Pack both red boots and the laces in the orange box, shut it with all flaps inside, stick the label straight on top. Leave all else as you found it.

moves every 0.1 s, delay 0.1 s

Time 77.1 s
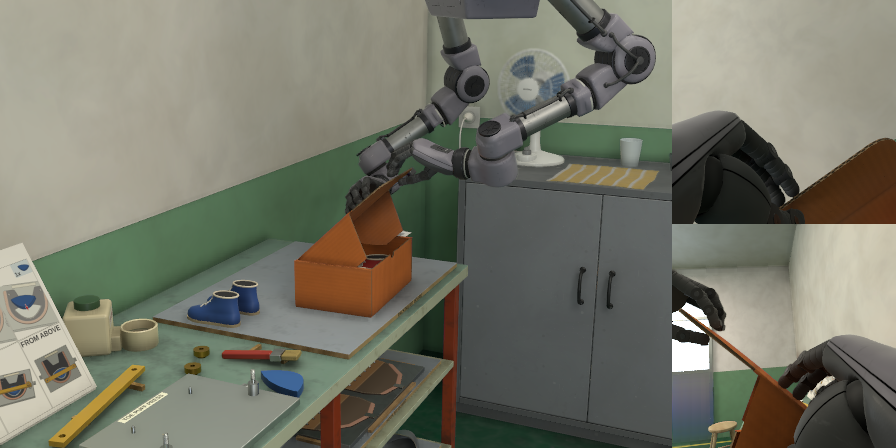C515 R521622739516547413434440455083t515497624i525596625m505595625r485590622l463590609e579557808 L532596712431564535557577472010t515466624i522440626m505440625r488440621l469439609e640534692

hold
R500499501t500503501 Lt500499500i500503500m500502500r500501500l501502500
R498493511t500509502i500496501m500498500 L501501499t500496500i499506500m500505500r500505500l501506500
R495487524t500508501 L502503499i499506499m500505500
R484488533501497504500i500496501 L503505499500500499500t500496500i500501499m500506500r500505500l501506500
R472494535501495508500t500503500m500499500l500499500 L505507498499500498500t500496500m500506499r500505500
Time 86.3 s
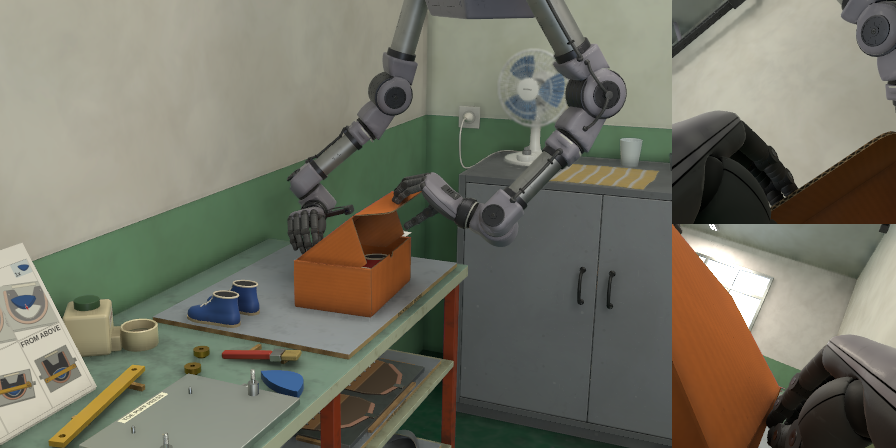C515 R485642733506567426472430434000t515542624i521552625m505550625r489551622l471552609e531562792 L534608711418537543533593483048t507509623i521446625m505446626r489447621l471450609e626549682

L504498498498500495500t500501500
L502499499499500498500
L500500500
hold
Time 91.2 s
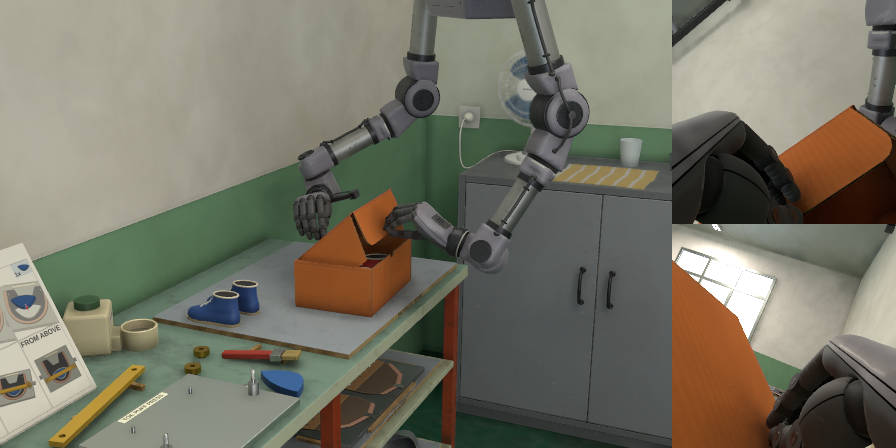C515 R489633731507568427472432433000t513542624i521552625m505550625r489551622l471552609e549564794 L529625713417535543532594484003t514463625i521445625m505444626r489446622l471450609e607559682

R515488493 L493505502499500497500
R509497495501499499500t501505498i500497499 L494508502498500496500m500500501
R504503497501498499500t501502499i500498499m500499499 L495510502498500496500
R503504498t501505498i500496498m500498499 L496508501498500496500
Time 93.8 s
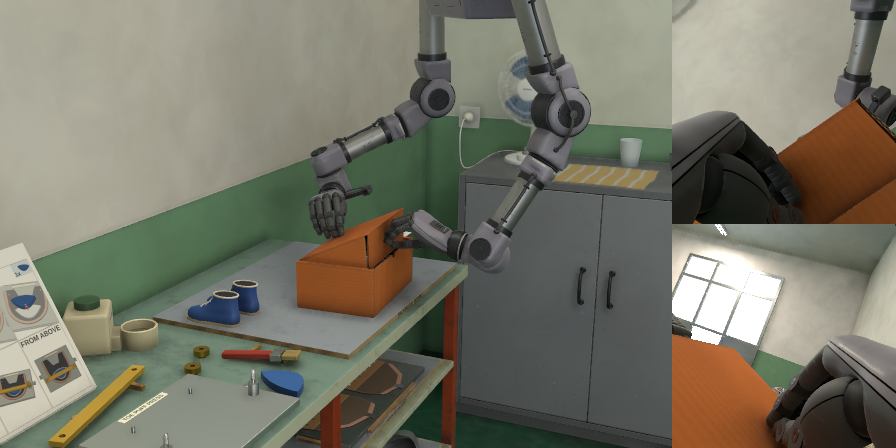C515 R499631727514569429473433431000t513549622i521553626m505554627r489551622l471552609e557564792 L529632713421547540542588479000t514463625i521447625m505449625r489446622l471450609e607558682

R502506498t503508497m500492496 L503503498
R502506498t503509496 L505501497
R501506498 L509498495
R501505498 L513494494
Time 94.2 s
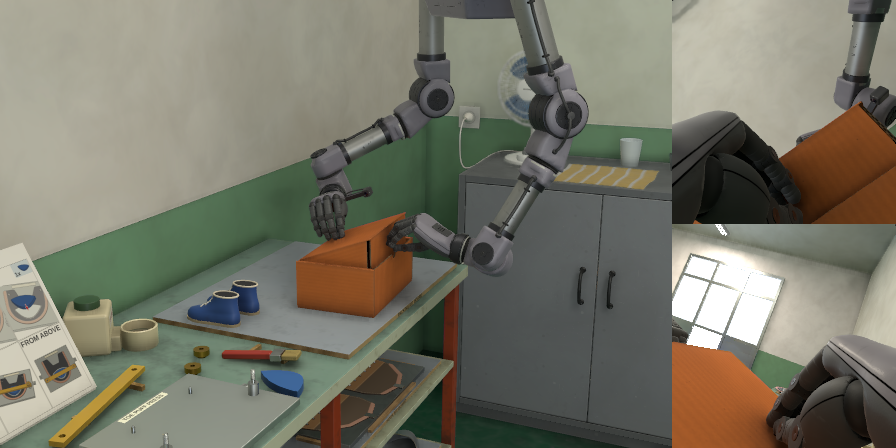C515 R500632727514569429473433431000t513549621i521554626m505554627r489551622l471552609e556564792 L531633713421547540542588479000t514463625i521447624m505449625r489446622l471450609e606559681

R501504499t502504497i499491497m500494497 L512495495i500501500m500498501
Rt501496500i500497499m500497499 Li500502499
Rt501496500
hold
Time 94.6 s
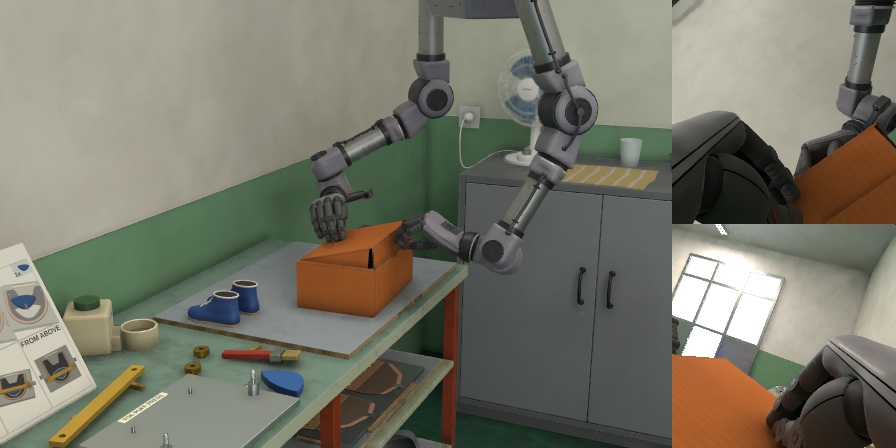C515 R500633726514569429473433431000t513548621i521553626m505553626r489551622l471552609e555564791 L535632711421547540542588479002t514463625i521445625m505446626r489446622l471450609e610557680

Rt501500500i500496499m500497499 L501500500
Rt501506497i499493497m500495497
R503500500500499500500t501509496i499491497m500494497 L501498500t501495499i500499501m500504499r500503500l499498500
R512491495i499491497r500498500l500499500 L503492499t501494499i500502501
R522483489499498499500t502507498i499493498m500495498r500500499 L506487498
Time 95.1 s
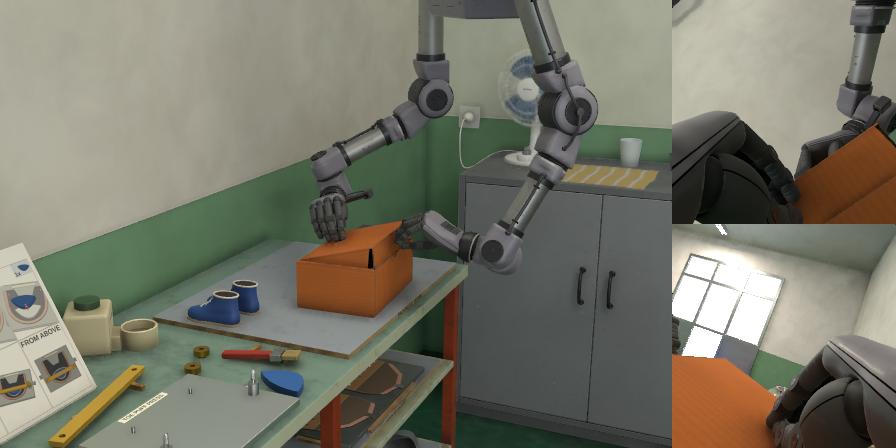C515 R500633726514569429473433430000t513547621i521552626m505552626r489551622l471552609e556564791 L534631711421547540541589479001t514462625i521445625m505446626r489447622l471450609e611557680

R531484485t502509497i499492497l500500499 L508484497t500499500i500501500
R531492485498499499500t503511496i499491496m500495497r500501500l500501500 L506483497t500494498i500503498m500502499
R525505489t503512496m500494497l500501500 L505483498t501488495i500506497m500504498
R517515493498499499500i499491496 L505486498t502483493i499508496m500505497
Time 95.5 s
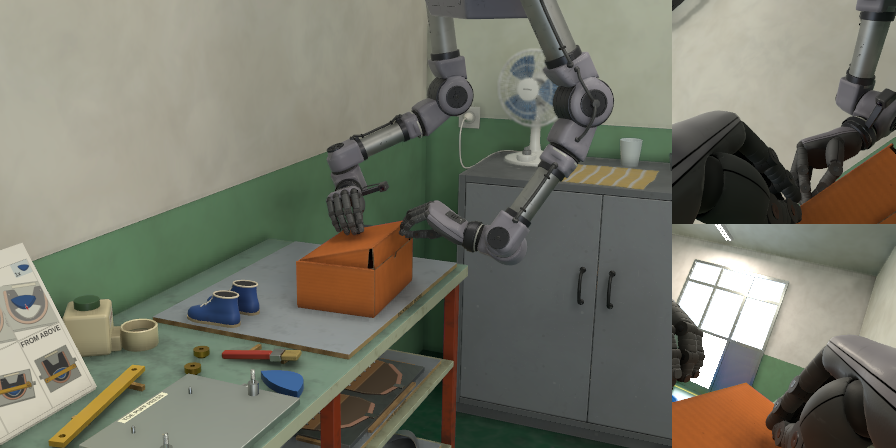C515 R510628722516568428473433431000t513546621i521551626m505552626r489551621l471551609e568563788 L537626710421547540542588479000t515459624i521446626m505449625r489449622l471448609e619553680

R509517496 L503491499t501493498i500504499m500503499
R504516498499500500500t503507498i499492497m500495497r500496500l501496500 Lt501498500i500501500m500501500
R501513500499500500500t502501500i500495498m500496498r500499500l500499500
R501510500t503502500l500501500
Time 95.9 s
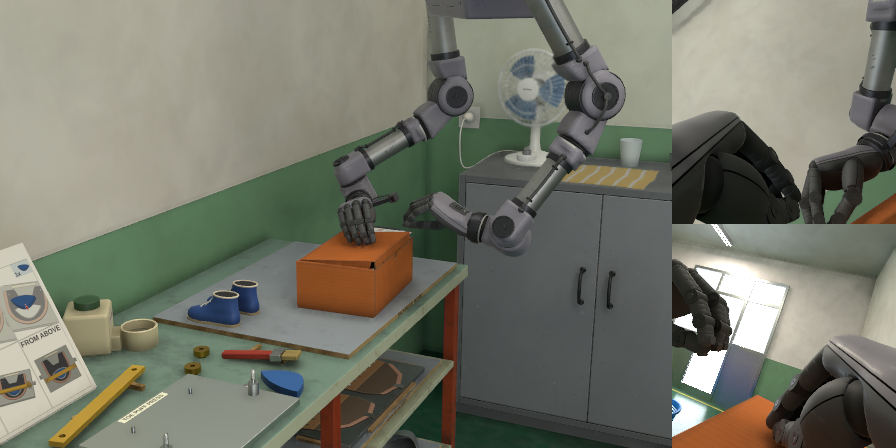C515 R516633719517566427473432432000t513547622i521552626m505552626r489551622l471552609e566563786 L538621709421547540542588479000t515456624i521447625m505449625r489449622l471448609e623550680

R501506500
Rr500499499l500501500
R500501500
Rt502500500i500495498m500497498
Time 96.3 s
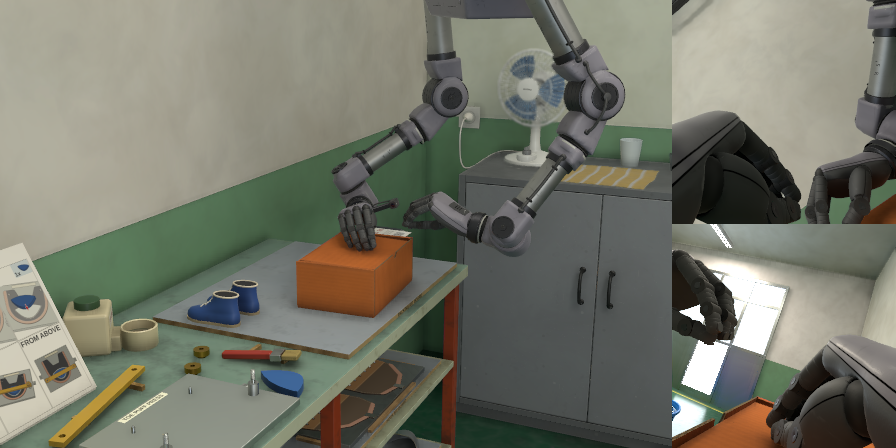C515 R517636719517565426474431433000t514546623i521553626m505552626r489552622l471552609e564564786 L538621709421547540542589479000t515457624i521446625m505449626r489449622l471448609e623551680

R500498500t501499500i500496499r500499499
R500488500m500497499
R499476500 L500500500
R498467503500499501500i500497499r500501500
R495466510500497503500t501500500
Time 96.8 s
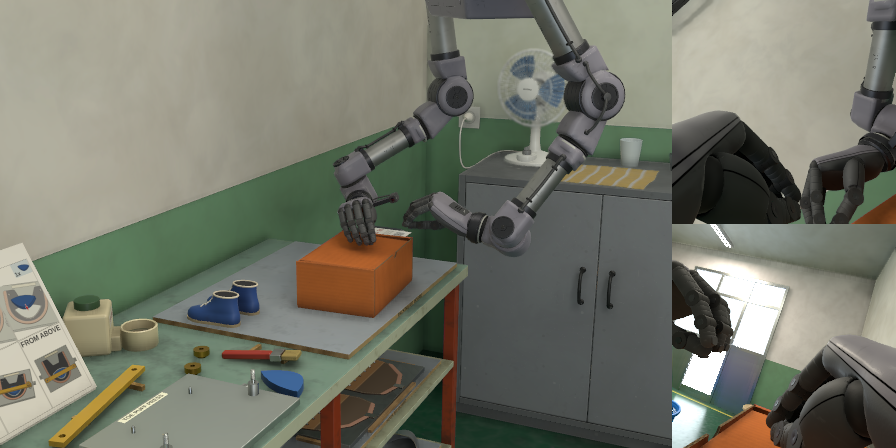C515 R516631719517566426473431432000t514545623i521553626m505552626r489551621l471552609e568563787 L538621709421547540541589479000t515457624i521446625m505449626r489449622l471448609e623551680

R489475522500494507500
R484487533500491510500m500498499
R481495538500490511500r500501500
R482498535500490511500t501499500
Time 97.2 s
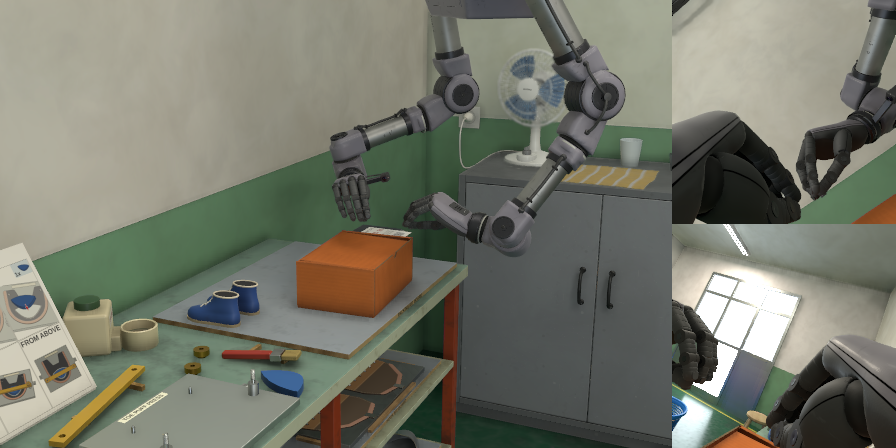C515 R513621725517567428483430431000t514545622i521553626m505552626r489551621l471552609e570562794 L538621709421547540542588479000t515457624i521446625m505449626r489449622l471448609e623551680

R485498530500491510500
R488498521500493507500
R494499511500496503500r500501500
R498500503500498501500i500498500
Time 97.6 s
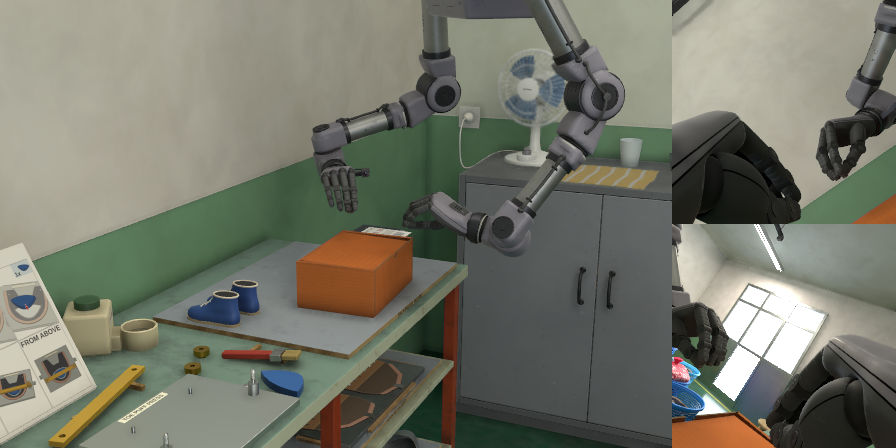C515 R506620740516570431505429430000t514544622i521552626m505552626r489552621l471552609e561562804 L538621710421547540541589479000t515457624i521446625m505449626r489449622l471448609e623551680

hold
hold
Ri500498499r500501500 B500499501
B500497507
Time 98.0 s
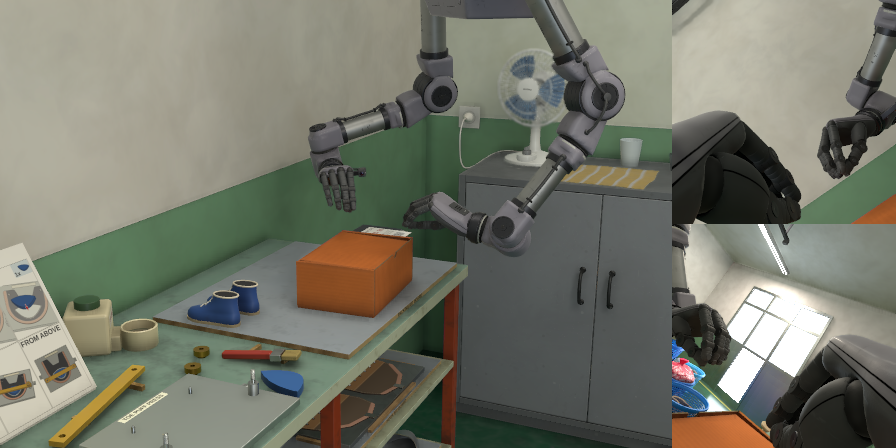C515 R505620741517570431506429430000t514544622i521553626m505552626r489553621l471552609e559562804 L538621709421547540542588479000t515457624i521446625m505449626r489449622l471448609e623551680

B501491517
B502485530
Rr500501500 B502479541
B503474552
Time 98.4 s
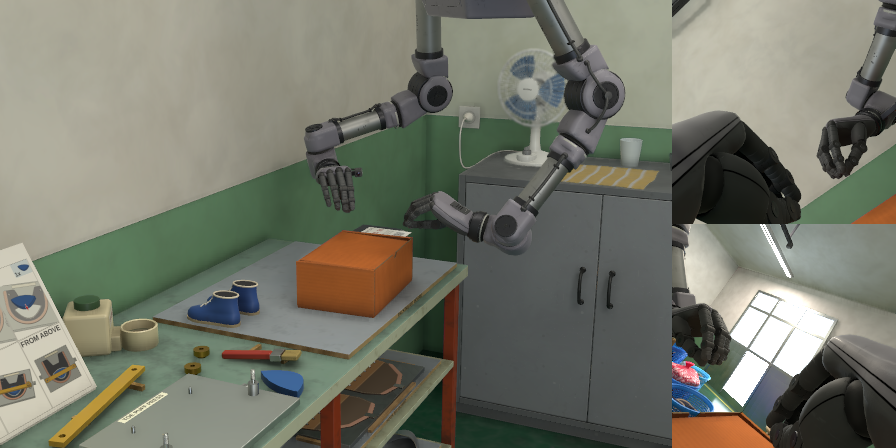C515 R505620741519570431509429430000t514544622i521553626m505551626r489554621l471552609e555562807 L539621710420547538542588480000t515457624i521446625m505449626r489449622l471448609e624551686

B504470560
Rt500499500 B505466567
Rr500501500 B505464573
Ri500499500 B506461579
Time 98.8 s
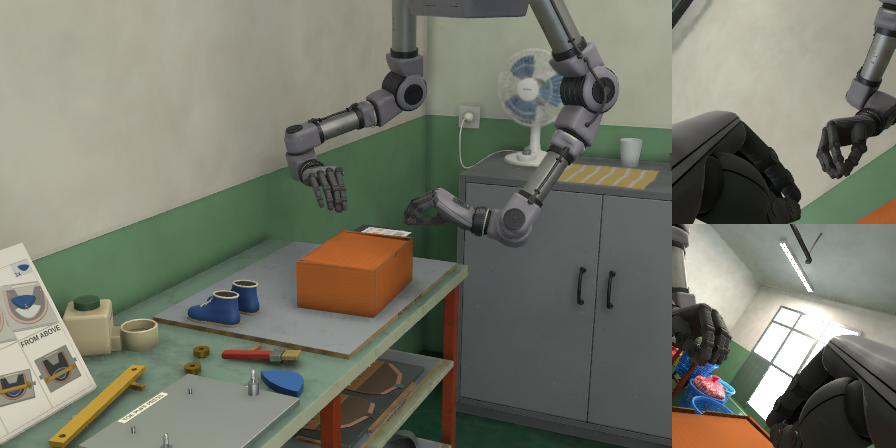C515 R500620741530570435520429432000t514544622i521553626m505551626r489555621l471552609e538562814 L538621716415547525545589487000t515457624i521446625m505449626r489449622l471448609e627551707

Rm500498499 B506461578
B506461579
Ri500498499r500501500 B505462577
B505464572
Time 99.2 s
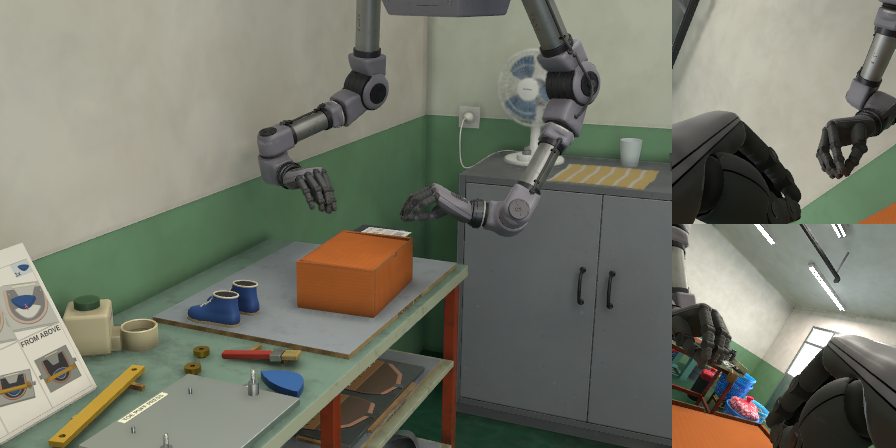C515 R493620739546570445537429440000t514543622i521553626m505551626r488556621l471552609e514562819 L536621725412547502547589499000t515457624i521446625m505449626r489449622l471448609e625551736

B505466568
B504470559
Rr500501500 B503475550
B502480540
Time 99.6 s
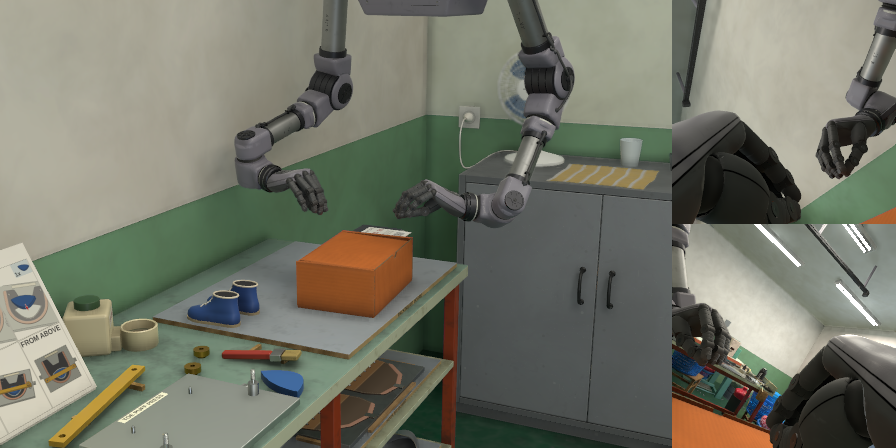C515 R488620736555570454547429447000t514543622i521552626m505551626r488557621l471552609e492562819 L534621731413546486546589508000t515457624i521446625m505449626r489449622l471448609e618551759

B502486528
B501492516
Rt500501500r500501500
hold
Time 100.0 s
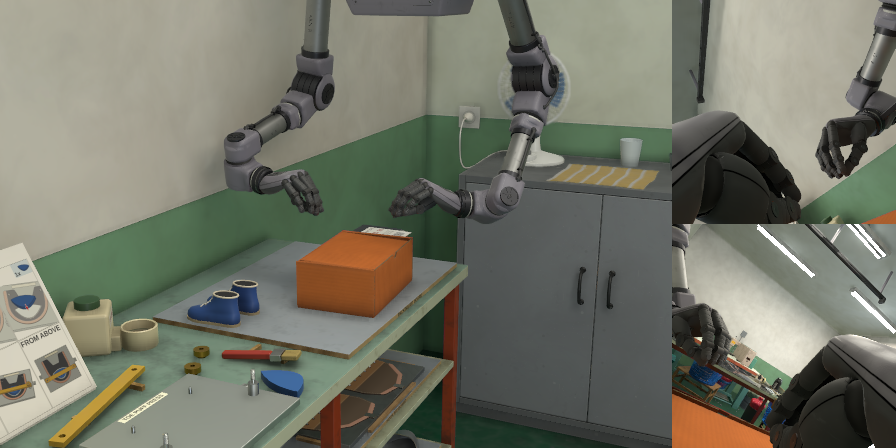C515 R486620734559570461552429453000t514543622i521552626m505551626r488557621l471552609e483562817 L531621734415546476545589513000t515457624i521446625m505449626r489449622l471448609e613551769

hold
hold
Rr500501500 L507505509499506500500
L515509518499511499500t500501500i500499500m500498500r500497500l499496501
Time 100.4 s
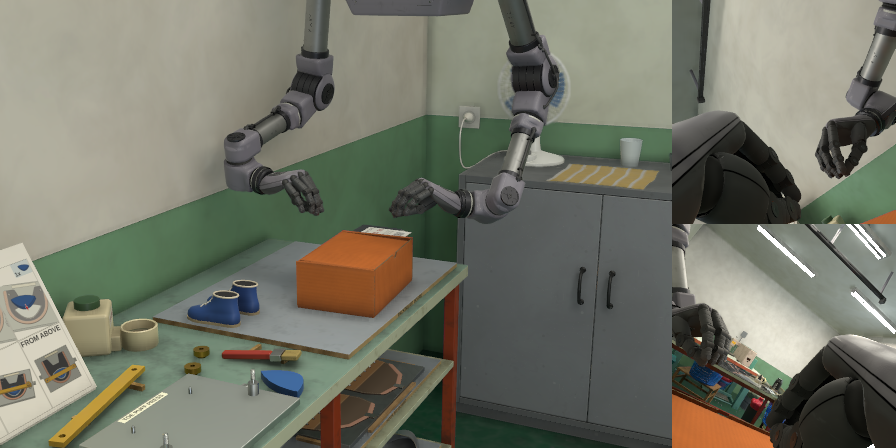C515 R486620734559570461552429453000t514544622i521553626m505551626r488558621l471552609e483562817 L532621734415547476545589513000t515457624i521446625m505449626r489449622l471448609e614551769

L521513524499515498500t500509500i501492500m500492500r499489500l498489501
L523515526499517498500t500517501i501487501m500484500r499486500l497486500
Rr500501500 L522517524499518498500t500516500i501487500
L521519521499517497500m500490500r499491500
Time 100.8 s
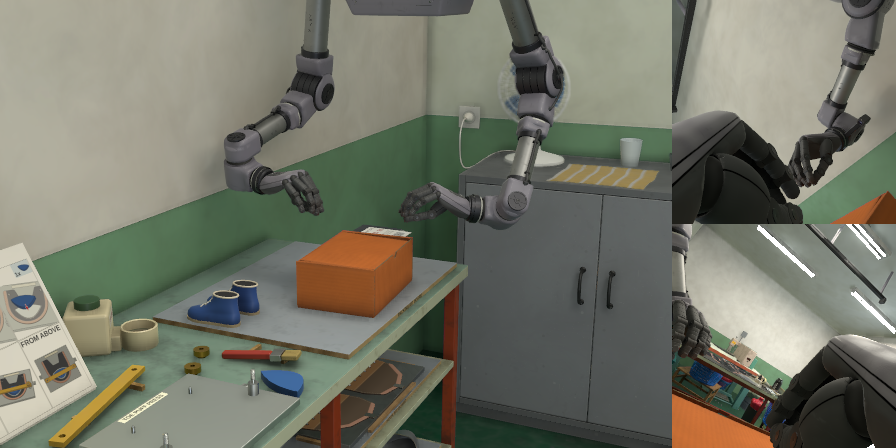C515 R486620734559570461552429453000t514544622i521553626m505551626r488559621l471552609e483562817 L539626744413548492548588502009t515465624i522439625m505441625r488440622l469439610e616551766

L520522519499517496500l499495500
L519523518499518496500
L517523516499518496500
Rr500501500 L516524516500517495500
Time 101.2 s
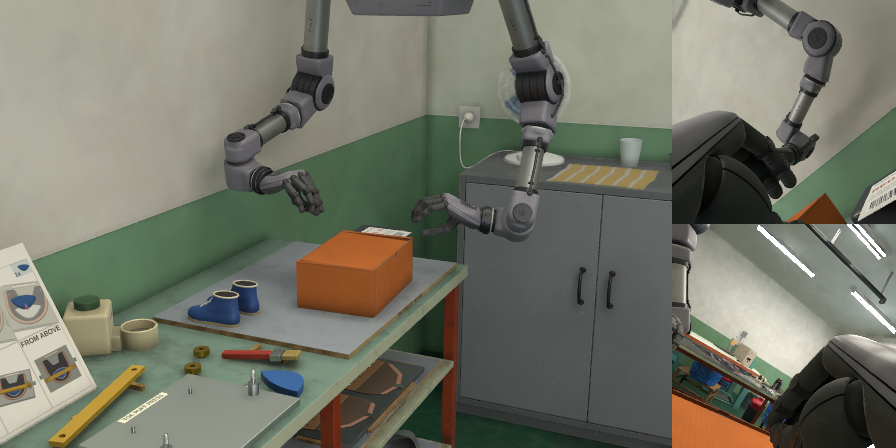C515 R486620734559570461552429453000t514544622i521553626m505551626r488560621l471552609e483562818 L547634752415551510550586490028t515474624i522432625m505432626r487431622l468432609e614555759

L512523518501517494500
L506520520501516494500
L491513520500510496500
L480506518500504498500
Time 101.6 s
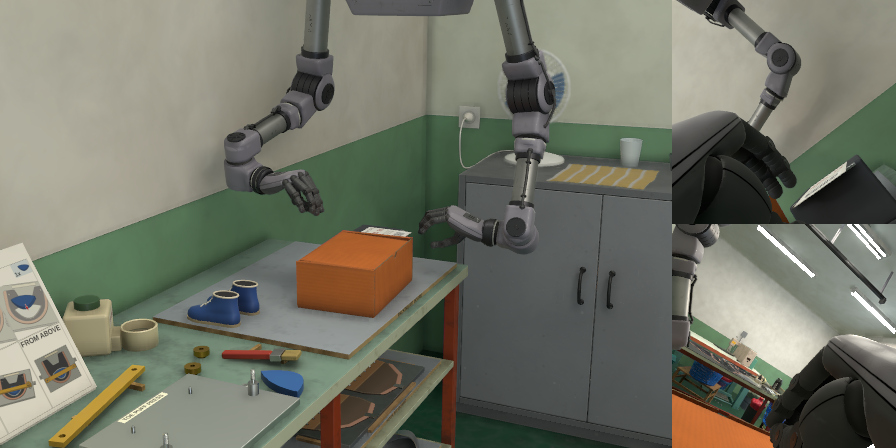C515 R486620734559570461552429453000t514544622i521553626m505551626r488561621l471552609e483562818 L554644761425557533552582476028t515475624i522431625m505431626r487431622l467430609e607559752

L483501512
hold
L500500500
hold
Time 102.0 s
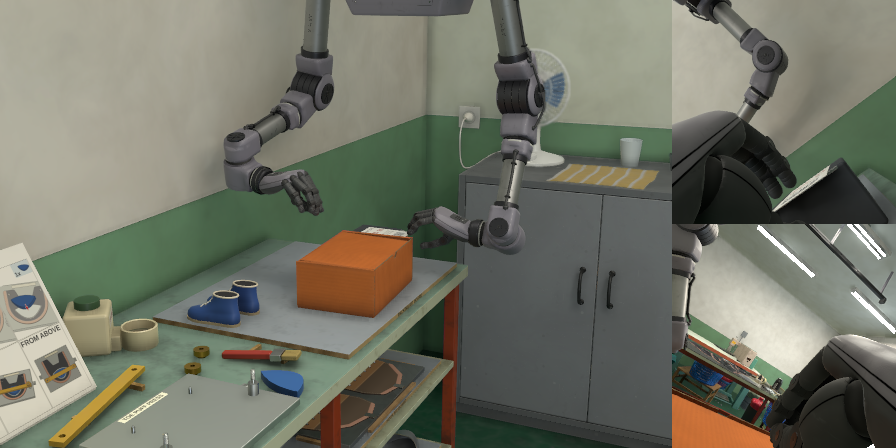C515 R486620734559570461552429453000t514544622i521553626m505551626r488561621l471552609e483562818 L548646766427559535553581474028t515475624i522431625m505431626r487431622l467430609e603560754

L497500501
L488500505500501500500
Rt501500500 L477500510
L474500510500501500500
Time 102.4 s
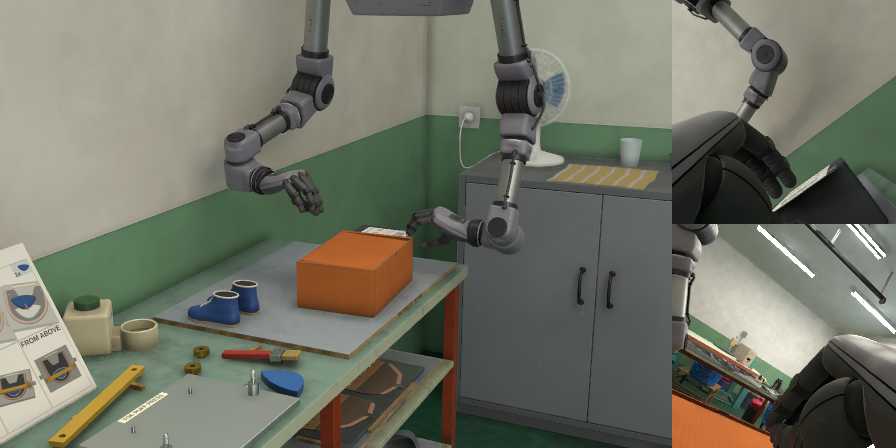C515 R486620734559570461552429453000t514544622i521553626m505551626r488561621l471552609e483562817 L546646767427559536553581474028t515475624i522431625m505431626r487431622l467430609e602560755

L482500508
L491500504
hold
hold
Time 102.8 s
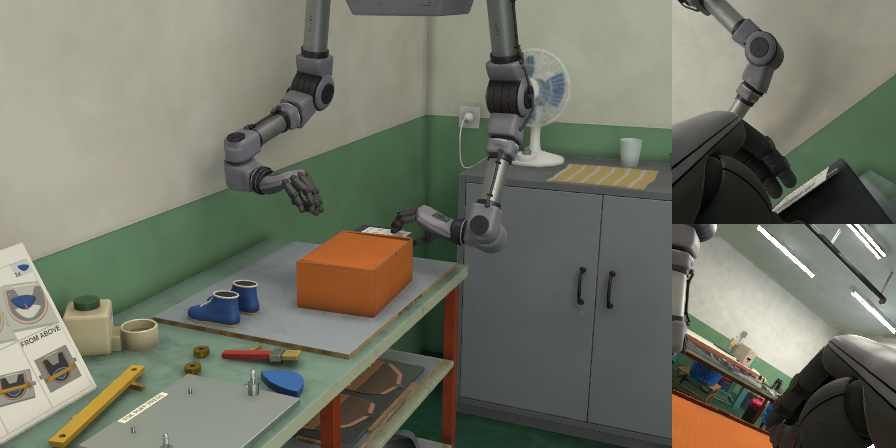C515 R486620734559570461552429453000t514543622i521553626m505551626r488561621l471552609e483562817 L538646771428559536552581473028t515475624i522431625m505431626r487431622l467430609e597560758

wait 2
Lt500499500i500501500m500502500r500502500l500502500
Lt500495500i500505500m500506500r500505500l501505500
Lr500505500l501505500
Li500505500m500506500r500506500l501505500
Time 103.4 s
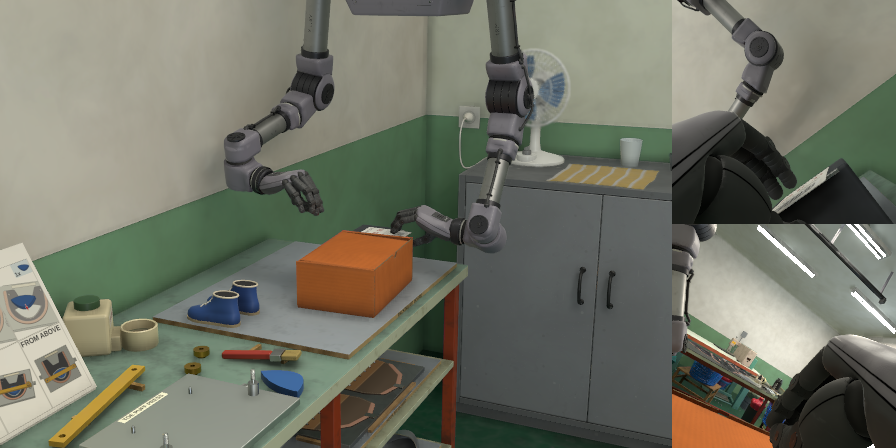C515 R486620734559570461552429453000t514543622i521553626m505551626r488561621l471552609e483562817 L538646771428559536552581473025t515473624i522433625m505434626r487433622l468432610e597560758

Lt500497500i500505500m500506500r500506500l501505500
Lt500497500i500505500m500506500r500506500l501505500
Lt500497500i500505500m500506500r501506500l501506500
Lt500496500i500505500m500506499r501506500l501506500
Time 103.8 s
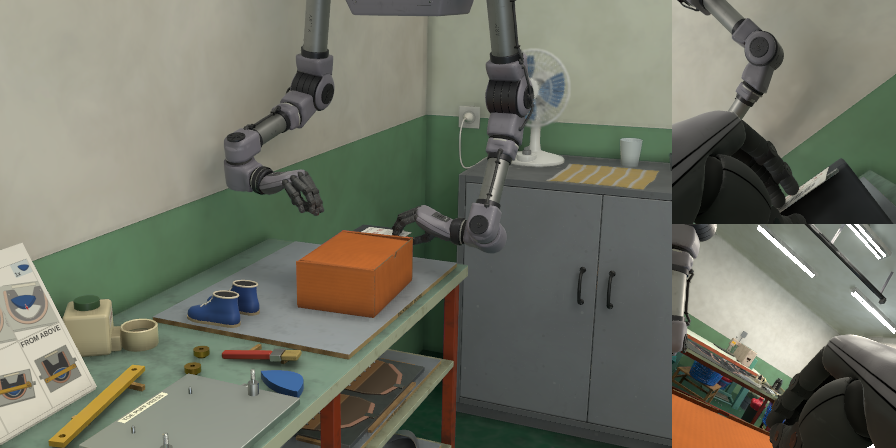C515 R486620734559570461552429453000t514543622i521553626m505551626r488561621l471552609e483562817 L538646771428559536552581474013t515469624i522439625m505441626r488440622l469439610e597560758

Lt500496500i500505500m500501499r501506500l501506500
Lt500496500i499505500r500505500l501505500
Lt500496500i500501500
Lt500496500r500501499
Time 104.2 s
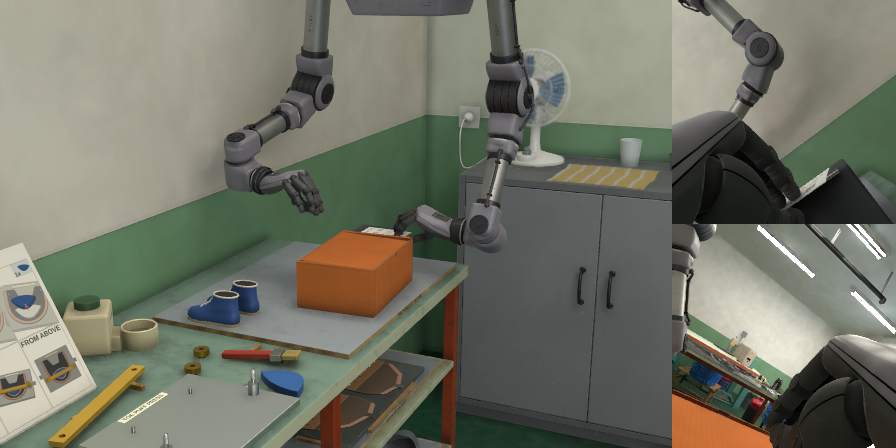C515 R486620734559570461552429453000t514543622i521553626m505551626r488561621l471552609e483562817 L538646771427558536552581474005t515464624i521444626m505443625r489446622l470446610e597560758

Lt500495500
Lt500497499i500504499r500503499l500501500
Lt501493497i499508497m500502499r500503499
Lt501492497m500503499
R500501500 L500499501t501490497i499509497m500503499r500503499l500502500
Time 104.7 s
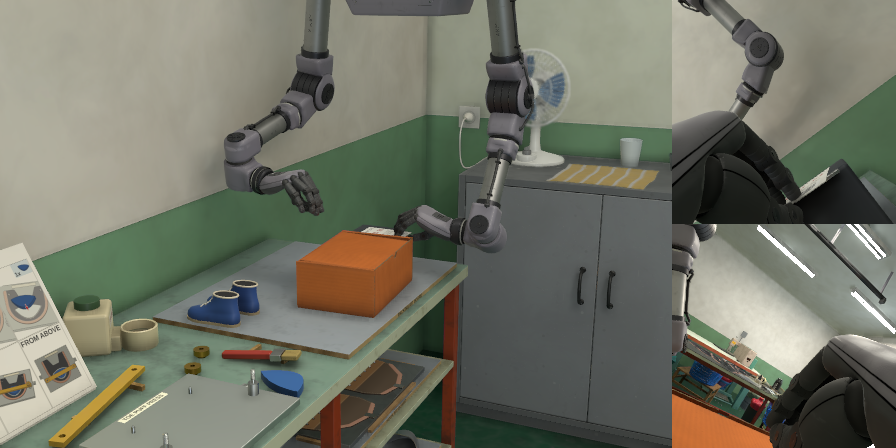C515 R486620734559570461552429453000t514543622i521553626m505551626r488561621l471552609e483562817 L538646771427558536552581473003t515462624i521444626m505443625r489446622l471448610e597560758

R501509498 L500491500t501489497m500503499
R503518496 L500481500t501489496i499509497m500504499r500503499
R503522496 L500472500t501490496i499509497r500504498
R503520498500501501500 L501467500t501489496i499509497m500503499r500502499
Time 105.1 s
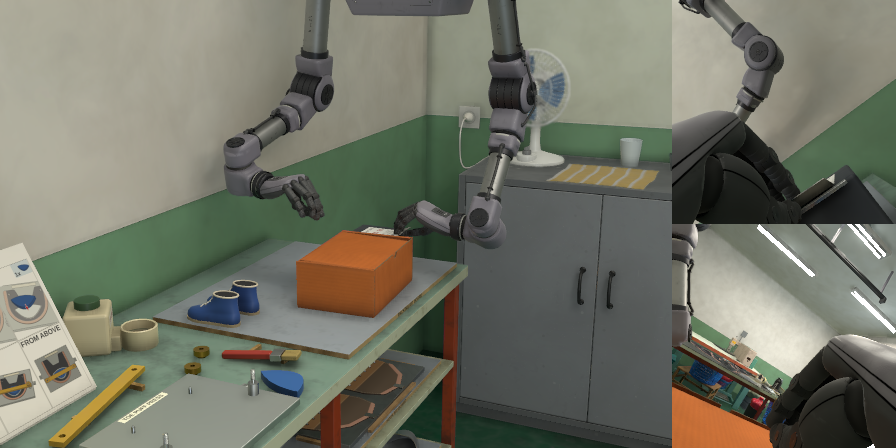C515 R486622734559570461552429453000t514543622i521553626m505551626r488561621l471552609e483563814 L538643771428559536552581473000t515459624i521446625m505445624r489447622l471450610e600558763

R502513500 L500463500t502489496i499509497m500504498
L499460500t502488495i499509496
L499457499501500500500t502487495
L498456496501499500500i499509496
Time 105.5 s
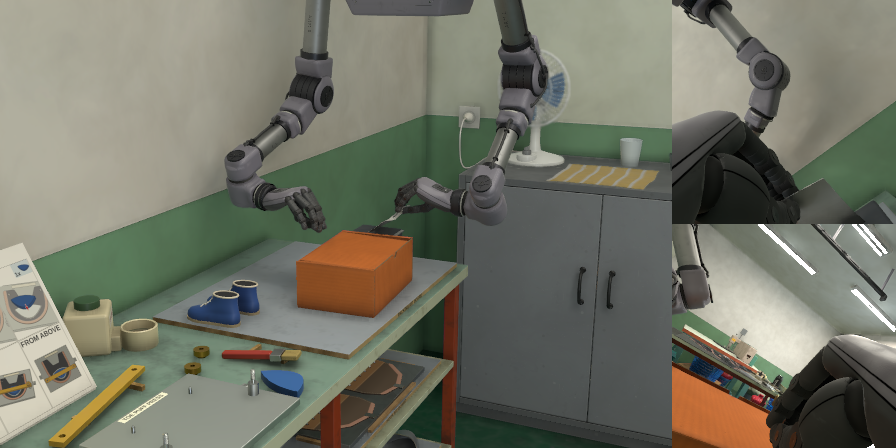C515 R487629733559570460552429452000t514543622i521553626m505551626r488561621l471552609e482563811 L538629771428559536553581473000t515458623i521448625m505445625r489450621l471450610e609549776

L493457487502498499500
L486463475503497499500
L479477463504495499500
L476491456504494499500
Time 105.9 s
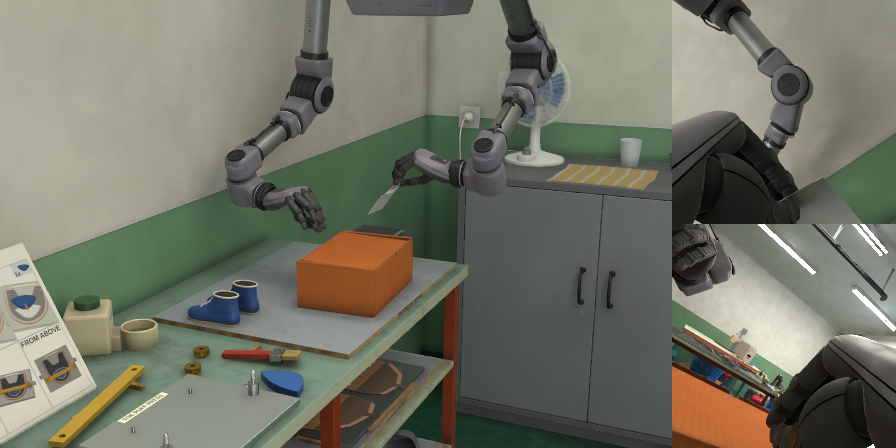C515 R487629733559571460552429452000t514543622i521553626m505551626r488561621l471552609e482563811 L535609765429560536555580476000t515457623i521448625m505445625r489450621l471450610e615542783

Ri500498500 L475500454504494498500
L475503454505495498500
Ri500497499 L475504453505494498500
L476504453505494498500
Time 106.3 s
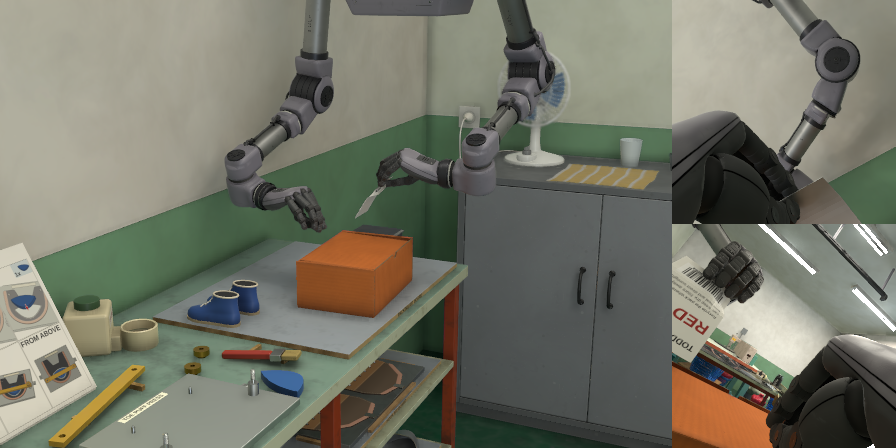C515 R487629733558571460553430452000t514543622i521553626m505551626r488561621l471552609e482563811 L525607746427559535559580486000t515457623i521448625m505445625r489450621l471450610e612550773

Rt500501500m500498499 L477503454505494498500
L478503458504494498500
L480503464504495498500
L485502474503496499500t502488496m500505498
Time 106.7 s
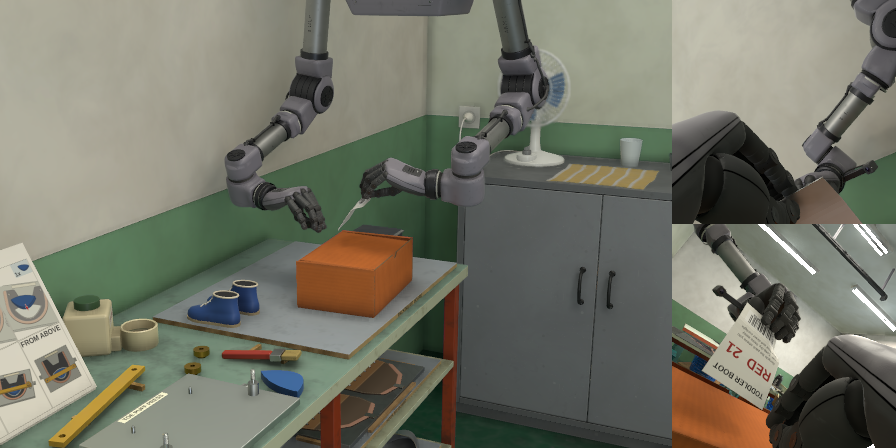C515 R487629733558571460553430452000t514543622i521552626m505551626r488561621l471552609e482563811 L515609727426559533562579497000t515457623i521448625m505445625r489450621l471450610e605557761

L491501486
hold
L500500500
hold
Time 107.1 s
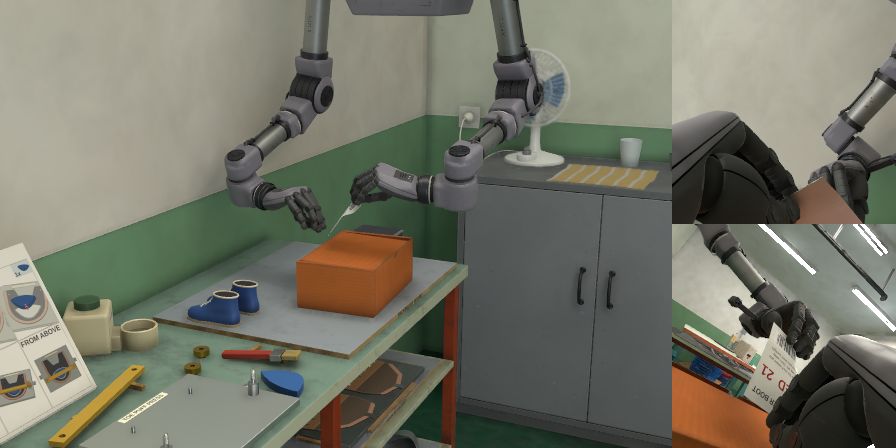C515 R487629733558571460553430452000t514543622i521552626m505551626r488561621l471552609e482563811 L510609719426559532562578501000t515457623i521448625m505446625r489450621l471450610e602559756

L500501500
L501507501495503502500
L501514501490506504500
L504521498490506504500
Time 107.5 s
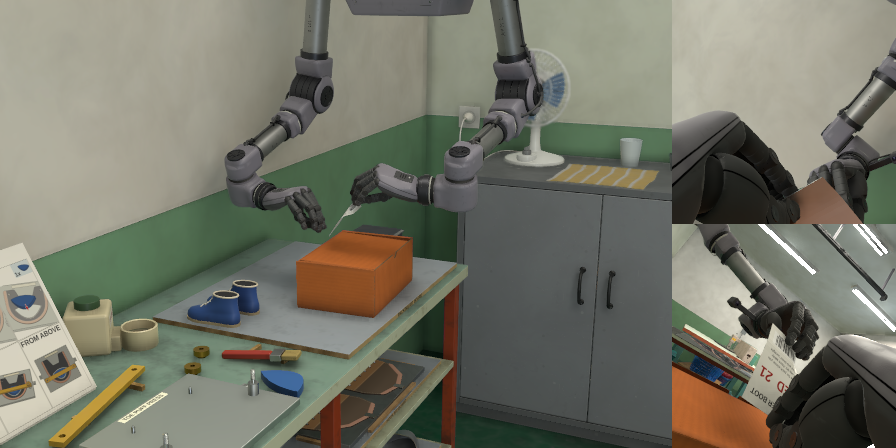C515 R487629733558571460553430452000t514543622i521552626m505551626r488561621l471552609e482563811 L511610720426559532562579498000t515457623i521448625m505446625r489450621l471450610e602560755

L508525497493505502500
L511526496
R501500499 L512526495499501500500
R508501495 L512524495
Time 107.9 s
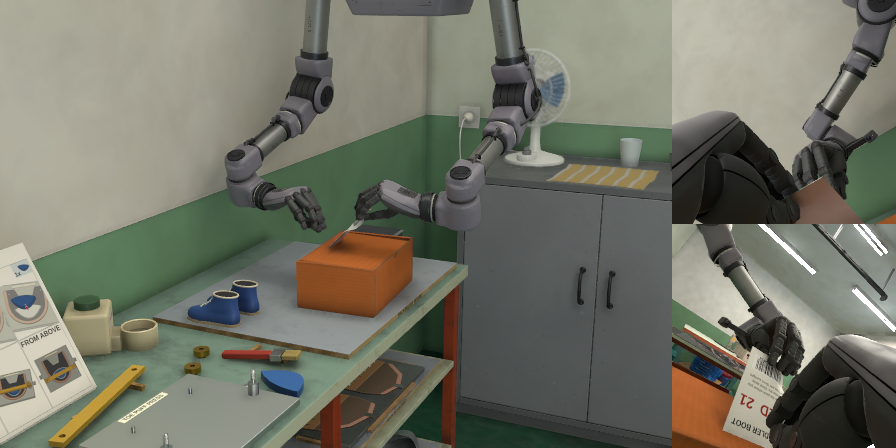C515 R487629733558571460553430452000t514543622i521552626m505551626r488561621l471552609e482563811 L514620718425559531558580486000t515457623i521448625m505446625r489450621l471450610e599562748

R517501491 L512521495
R522502489 L511517495
R521503489500499500500 L508514497t503488496m500506497
R521509489 L504509498
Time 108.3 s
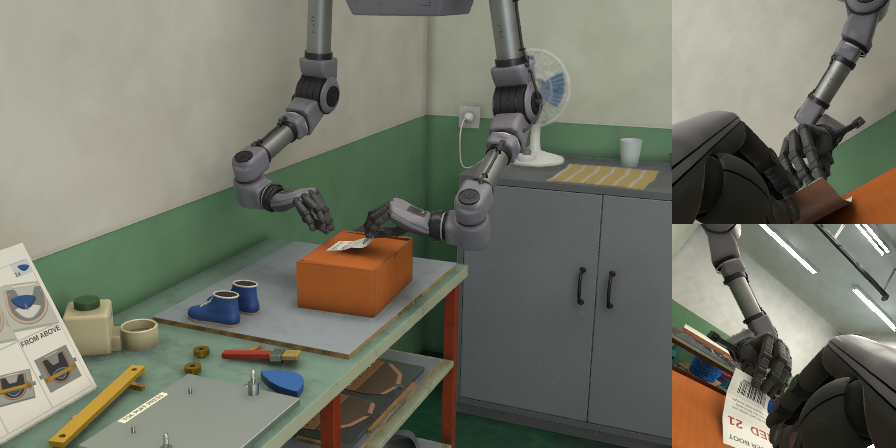C515 R493630730558571460552429452000t514543622i521552626m505551626r488561621l471552609e487564809 L519629716425559531558580486000t515457623i521448625m505446625r489450621l471450610e598563740

R519513490
R513510494
hold
hold
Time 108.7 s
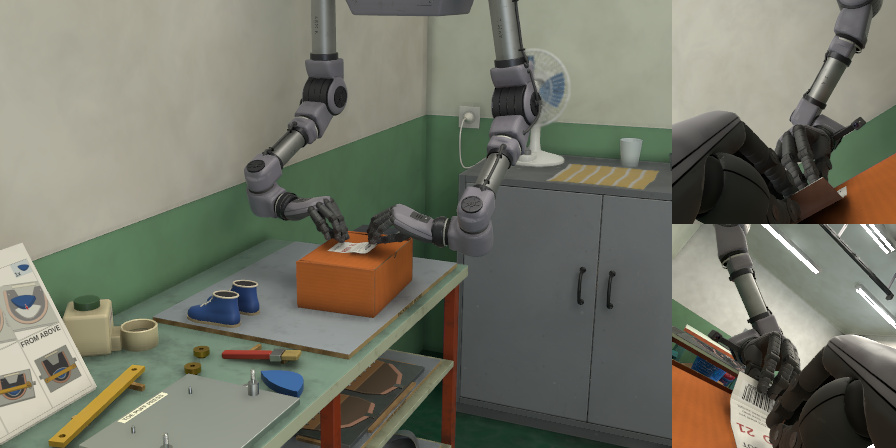C515 R500634726559570460553429453000t514543622i521552626m505551626r488561621l471552609e491564803 L520631716425559531558580486000t515457624i521448625m505446625r489450621l471450610e597563739

hold
R500511500 L499498501t502491497i499507498m500504498
R499520500 L497495501t501497499i500502499m500501499
R499516500 L496495501t500501500i500499500m500499500
